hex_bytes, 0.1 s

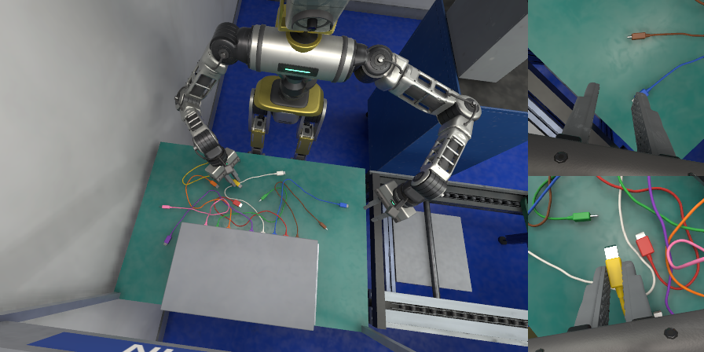R -74 861 299, 38 87 -32, -63 -1 -78, 14. L 384 781 169, -31 94 -15, -45 0 89, 34. Base. Camera 971, 4 94 35, 100 -4 0

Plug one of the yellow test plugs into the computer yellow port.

8AC87885E75F804931FFF800800800800800800B13800800800
